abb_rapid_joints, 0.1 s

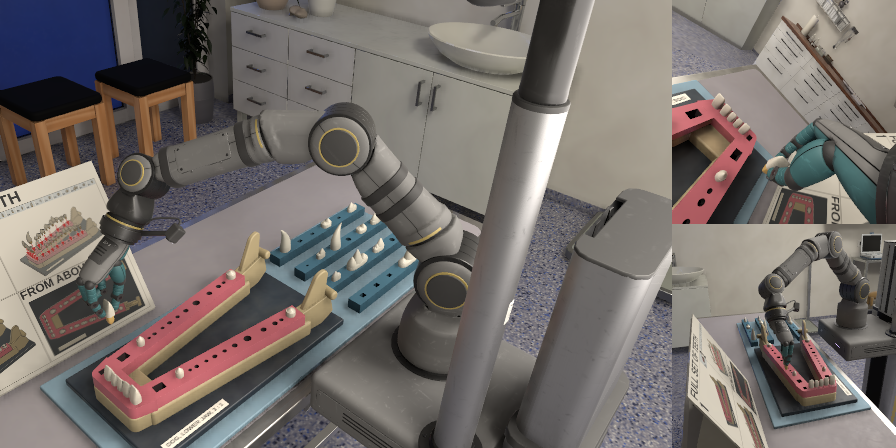R joints -22 38 12 77 32 51 -77, 464 345 958, -1 -1 -100, 0 100 -1, 4, tips 13 27 105, 13 49 106, 5 37 55. Torso joints 537. Base. Camera -247 708 1608, 51 -67 -54, -77 -64 7
MoveAbsJ [-21.6,37.9,12.1,77.3,31.6,50.7,-77.3], vmax, fine, tool0;
g_MoveTo 3.5;
Set_thumb [12.7,27.0,104.8];
Set_index [13.2,49.5,105.9];
Set_middle [5.3,36.8,54.9];
Set_torso [537.1];
Set_base [0.0,0.0,0.0];

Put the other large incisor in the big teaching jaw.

MoveAbsJ [-26.9,38.1,13.5,81.9,31.8,42.6,-74.4], vmax, fine, tool0;
g_MoveTo 0.0;
Set_thumb [13.6,35.2,102.7];
Set_index [14.4,41.4,103.5];
Set_middle [5.2,36.7,54.7];
